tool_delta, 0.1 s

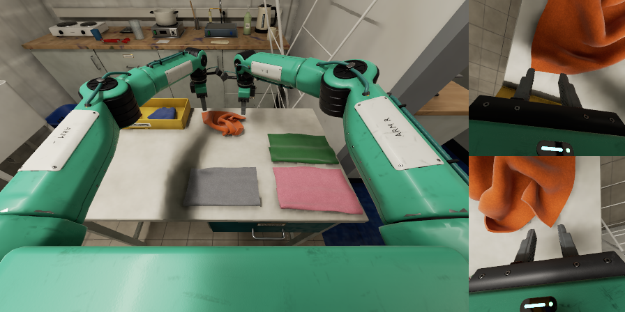R 45 454 643, 0 100 0, 11 0 99, 36. L -151 456 679, 1 100 0, 20 -1 -98, 40. Base. Head 0 52. Camera 1387, 0 79 62, 100 0 0

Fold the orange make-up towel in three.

R505504522500500503500 L502493522500500494500 B500500500 E500500
